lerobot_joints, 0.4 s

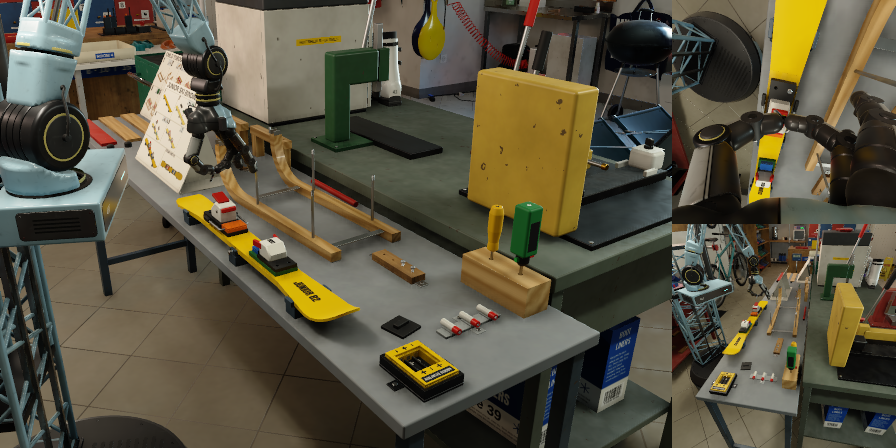R joints -52 18 -8 135 4 28 8, 372 311 171, 0 -1 -100, 83 55 0, 1, tips 0 -13 157, 30 95 176, 0 11 161, -30 98 175. Torso joints 555. Base. Camera 432 -1310 722, 14 91 -40, 99 -16 0
{"j1.pos": -52.3, "j2.pos": 17.7, "j3.pos": -7.8, "j4.pos": 135.1, "j5.pos": 4.0, "j6.pos": 27.6, "j7.pos": 7.8, "grip.pos": 0, "thumb_x.pos": 0.0, "thumb_y.pos": -13.2, "thumb_z.pos": 157.1, "index_x.pos": 30.3, "index_y.pos": 94.6, "index_z.pos": 176.2, "middle_x.pos": 0.0, "middle_y.pos": 10.7, "middle_z.pos": 160.8, "ring_x.pos": -30.3, "ring_y.pos": 98.0, "ring_z.pos": 175.4, "t1.pos": 554.6, "forward.pos": 0.0, "left.pos": 0.0, "turn_left.pos": 0.0}

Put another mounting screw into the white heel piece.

{"j1.pos": -50.4, "j2.pos": 25.5, "j3.pos": -4.7, "j4.pos": 137.1, "j5.pos": 6.6, "j6.pos": 17.6, "j7.pos": 5.8, "grip.pos": 0, "thumb_x.pos": 0.0, "thumb_y.pos": -10.7, "thumb_z.pos": 156.5, "index_x.pos": 30.3, "index_y.pos": 94.7, "index_z.pos": 176.2, "middle_x.pos": 0.0, "middle_y.pos": 1.2, "middle_z.pos": 154.3, "ring_x.pos": -30.3, "ring_y.pos": 98.7, "ring_z.pos": 174.9, "t1.pos": 554.9, "forward.pos": -0.1, "left.pos": 0.0, "turn_left.pos": 0.0}
